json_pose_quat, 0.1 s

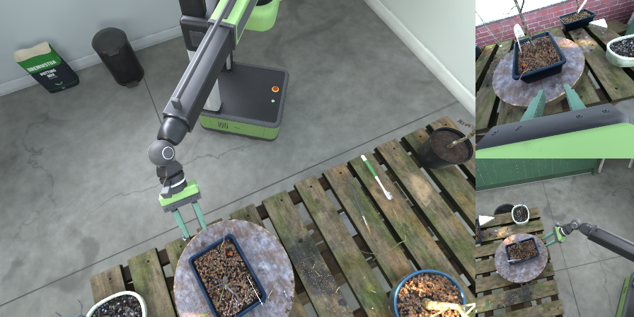R 50 -1010 96, 44 -63 -64, -82 -57 0, 45. Camera 214 -1080 901, -10 37 -92, 98 21 -2
{"arm": {"position": [0.050, -1.010, 0.096], "rotation": [0.196, 0.804, -0.419, 0.375], "gripper": 0.045}}

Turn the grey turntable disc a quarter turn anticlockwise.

{"arm": {"position": [0.026, -0.989, 0.116], "rotation": [0.216, 0.785, -0.409, 0.412], "gripper": 0.070}}
